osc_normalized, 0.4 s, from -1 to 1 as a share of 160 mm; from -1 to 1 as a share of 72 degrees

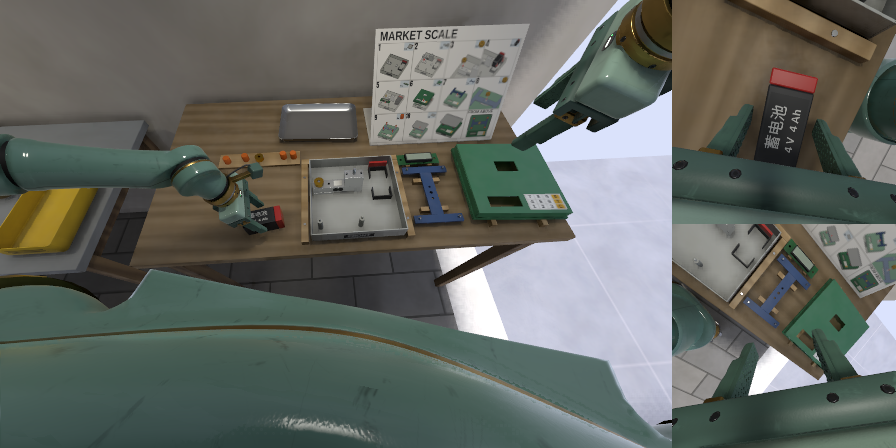R 436 -211 354, 34 2 -94, 88 -35 31, 62. L 362 260 49, 13 -27 -95, -91 -42 -1, 68. Base. Camera 123 12 566, 44 8 -90, 19 -98 0

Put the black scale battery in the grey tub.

[0.000, 0.000, 0.000, 0.000, 0.000, 0.000, -0.12, 0.004, -0.007, -0.023, 0.000, 0.000, 0.000, -0.23, 0.000, 0.000, 0.000]
